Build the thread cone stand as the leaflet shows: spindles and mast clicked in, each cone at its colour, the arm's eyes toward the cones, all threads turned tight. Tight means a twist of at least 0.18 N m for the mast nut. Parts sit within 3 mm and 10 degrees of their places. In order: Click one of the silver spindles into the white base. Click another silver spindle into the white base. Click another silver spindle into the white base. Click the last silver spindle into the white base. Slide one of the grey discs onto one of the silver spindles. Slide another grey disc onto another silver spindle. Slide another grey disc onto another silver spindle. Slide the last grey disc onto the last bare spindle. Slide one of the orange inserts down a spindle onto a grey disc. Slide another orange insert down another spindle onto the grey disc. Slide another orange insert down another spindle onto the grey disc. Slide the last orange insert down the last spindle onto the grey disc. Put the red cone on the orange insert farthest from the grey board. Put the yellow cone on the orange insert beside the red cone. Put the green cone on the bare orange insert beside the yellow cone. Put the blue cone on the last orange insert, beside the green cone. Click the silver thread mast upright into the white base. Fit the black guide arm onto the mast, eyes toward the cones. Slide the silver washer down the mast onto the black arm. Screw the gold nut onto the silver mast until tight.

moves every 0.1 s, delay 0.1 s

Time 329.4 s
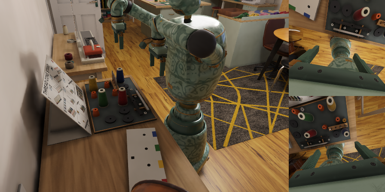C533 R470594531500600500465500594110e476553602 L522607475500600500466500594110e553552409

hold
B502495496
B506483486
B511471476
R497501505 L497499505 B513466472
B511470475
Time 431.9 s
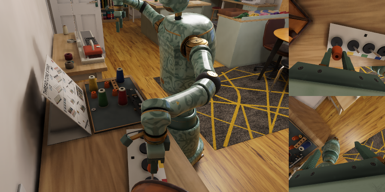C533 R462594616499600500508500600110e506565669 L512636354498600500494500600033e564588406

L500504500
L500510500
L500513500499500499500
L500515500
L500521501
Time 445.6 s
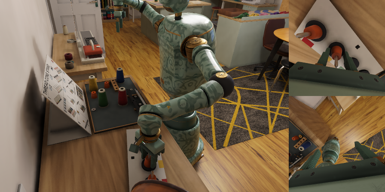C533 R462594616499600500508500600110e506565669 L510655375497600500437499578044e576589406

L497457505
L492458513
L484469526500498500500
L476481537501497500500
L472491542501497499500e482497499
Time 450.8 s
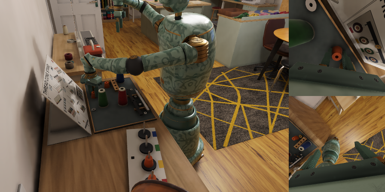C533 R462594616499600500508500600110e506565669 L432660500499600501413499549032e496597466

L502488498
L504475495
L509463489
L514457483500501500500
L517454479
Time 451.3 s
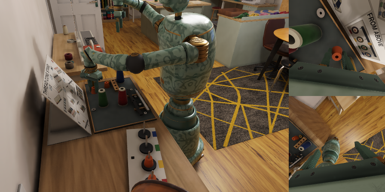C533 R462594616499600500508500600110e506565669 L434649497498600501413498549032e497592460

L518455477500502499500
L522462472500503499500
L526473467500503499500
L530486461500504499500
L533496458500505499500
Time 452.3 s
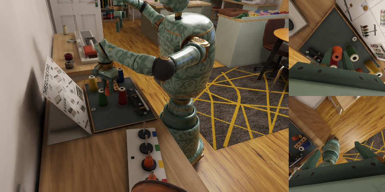C533 R462594616499600500508500600110e506565669 L464629458498600501421498561032e524580421

L534502456499505499500
L534502456500505499500
L533501457500505499500
L533501457500505499500
L533501457500505499500
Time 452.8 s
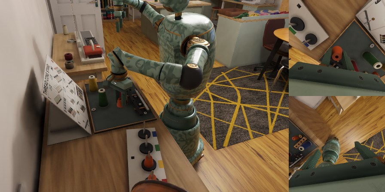C533 R462594616499600500508500600110e506565669 L479630436498600501426498568032e548582409

L534502456500504500500
L533502457499504500500
L533501457499504499500
L532501458499504499500
L529503462500503500500
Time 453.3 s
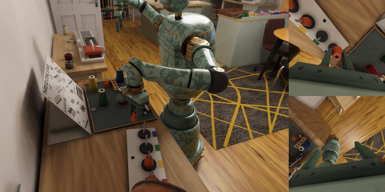C533 R463594616499600500508500600110e506565669 L499631410498600501433498574032e570584406

L525505468500502500500
L518508477
L511510486
L505507494
hold
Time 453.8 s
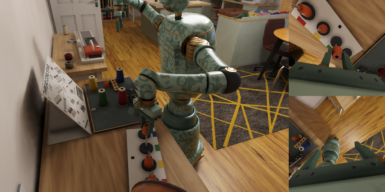C533 R463594616499600500508500600110e506565669 L508635397498600501435498576032e581585406

hold
hold
L500500500
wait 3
L500504499
L500509499
L500513499
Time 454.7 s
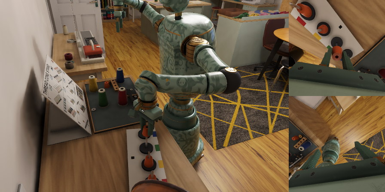C533 R463594616499600500508500600110e506565669 L508636396498600500435498576032e581585406

L500515500
L500521500
L500526500
L500527500
L500524501
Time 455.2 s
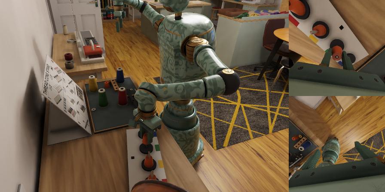C533 R463594616499600500508500600110e506565669 L508649396498600501435498576032e580586406

L500518501
L501511500
L501506500
hold
hold
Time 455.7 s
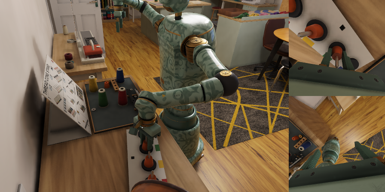C533 R463594616499600500508500600110e506565669 L508656396498600500435498576032e580587406

L500499500500500500512
hold
hold
hold
L500498500
L500488500
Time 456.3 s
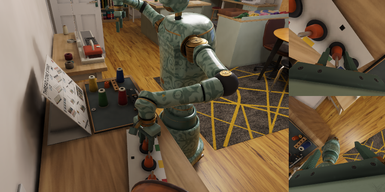C533 R463594616499600500508500600110e506565669 L508656396498600500435498576044e580587406

L500476501
L499464503
L497457508
L491462521
L484474534
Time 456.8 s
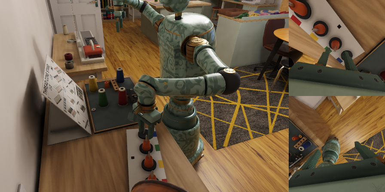C533 R463594616499600500508500600110e506565669 L507639399498600500435498576044e581585406

L479486542500501499500
L478494546
L478498548500501500500e470499500
L478498548500501500503e468497501
L478498548501501500500e467497502
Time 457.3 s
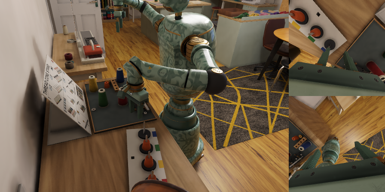C533 R462594616499600500508500600110e506565669 L497634420499600500436499577044e569585406

L477499548501502500500
L477498547
L478498548
L478498548501501501500
L477498548
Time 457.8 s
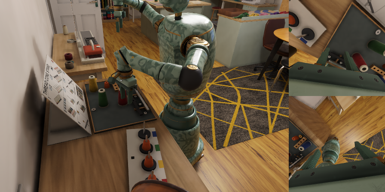C533 R462594616499600500508500600110e506565668 L485633446499600500437499578047e548584409

L478498547500501500500
L478498547500502500500
L477498548
L478499547501501501500
L478500547501501501500
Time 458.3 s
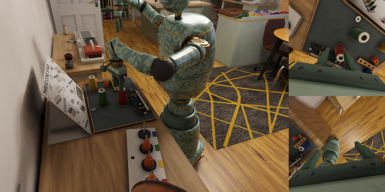C533 R462594616499600500508500600110e506565668 L472632475500600500439500579047e524581421

L477501547e465503534
L478505546500501501500
L478510546500502500500
L478512546
L478514545501501501500
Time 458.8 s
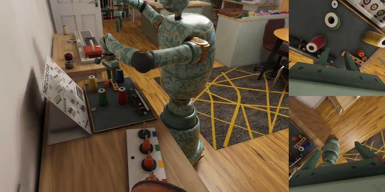C533 R462594616499600500508500600110e506565668 L460635501500600500441500581047e506581441

L479515544
L479515544
L481515540501501501500
L484515533
L488514523
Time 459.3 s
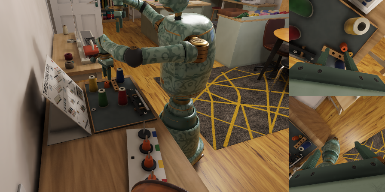C533 R462594616499600500508500600110e506565668 L449643525501600500442500582047e495586466

L492512514
L496507506500500501500
hold
hold
hold
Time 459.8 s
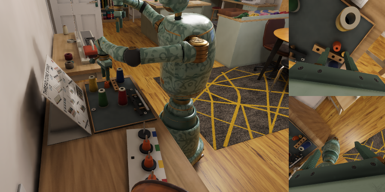C533 R462594616499600500508500600110e506565668 L446647530500600500442499581047e494590475

hold
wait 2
L501509500
L501519500e502516500
L500524500500500501500
L500523500
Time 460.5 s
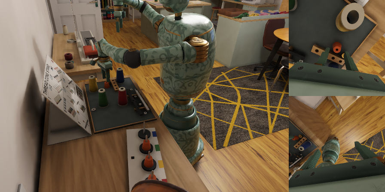C533 R463594616499600500508500600110e506565669 L447650530500600501442499582047e494593475

L501519500
L501514500
L500508500
hold
hold
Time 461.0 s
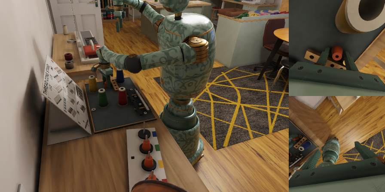C533 R462594616499600500508500600110e506565669 L446661530499600501442499581047e495599475

L501499500501500500460
L501499500500500500460
L501500500500500500460
L500500500500500500490
L500500500500500500490
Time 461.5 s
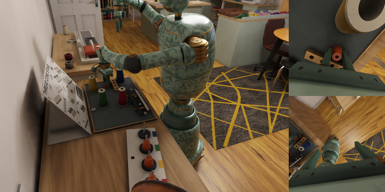C533 R462594616499600500508500600110e506565668 L446661530499600501442498581032e495599475

L500500500500500500490
hold
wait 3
L503488496
L506476491
L512469479
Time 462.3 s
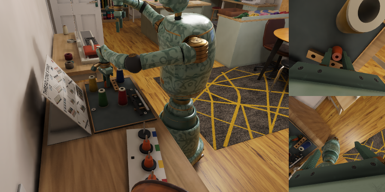C533 R462595616499600500508500600110e506565668 L447657529498600501442498582032e495598474

L518468467
L522469460
L524472458
L524473457
L524473456
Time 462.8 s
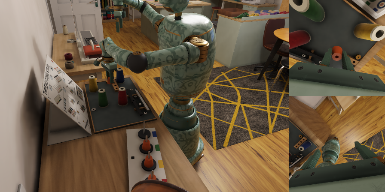C533 R462594616499600500508500600110e506565669 L456643513498600501442497582032e499588453

L525474457
L525475456e529486462
L525482454e532492463
L526490453e536495464
L527495452e540499465
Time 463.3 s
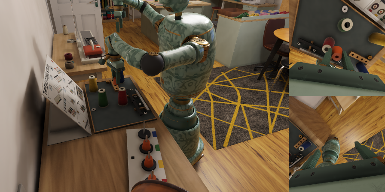C533 R463595616500600500508500600110e506565669 L470630486498600501442498582032e514580430

L528498451e543503467
L528501451e544506471
L527501450
L528501450
L528501451
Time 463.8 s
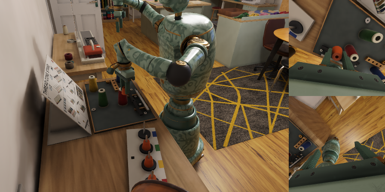C533 R462594616499600500508500600110e506565669 L483630462498600501442498582032e538581413

L528502451
L527502451
L527502451
L527502452
L525503457
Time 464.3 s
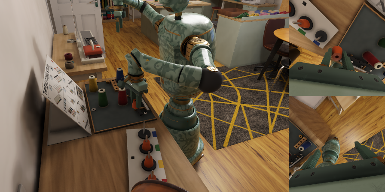C533 R462594616499600500508500600110e506565669 L498631433498600501442498582032e564584406

L521505463
L515509473
L509511483
L504507493
L501502498
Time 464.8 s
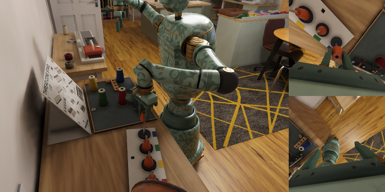C533 R463594616499600500508500600110e506565669 L506636417498600501442498582032e579585406

hold
L501499500
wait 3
L500505500
L500510501
L500513501
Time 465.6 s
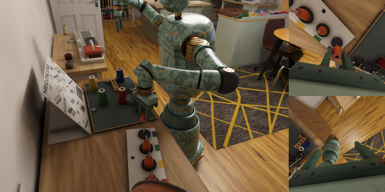C533 R463594616499600500508500600110e506565669 L506636417498600501442498582032e579585406

L500515500
L500521500
L500526500
L500527500499500501500
L500524500
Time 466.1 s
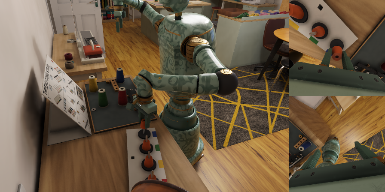C533 R463594616499600500508500600110e506565669 L506645417498600501442498582032e579586406

L501517500
L501512500
L501506500
hold
hold
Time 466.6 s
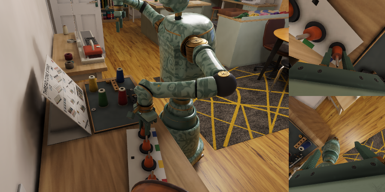C533 R463594616499600500508500600110e506565669 L506656417498600500442498581032e578588406

L500500500500500500512
hold
hold
hold
L500493501
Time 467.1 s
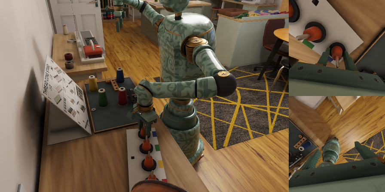C533 R462594616499600500508500600110e506565669 L506656417497600500442498581044e578588406

L500481501
L499467502
L498456505
L494457515500500499503
L486467529500501499500
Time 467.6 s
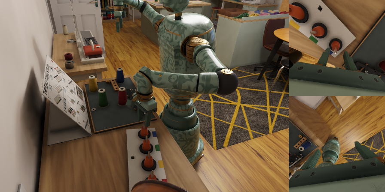C533 R463594616499600500508500600110e506565669 L505640419497600500442498581044e579586406

L480479541501502499504
L478489547501503500500e461495501
L477494549500503500505
L477495550500503500500
L477495550501503500500
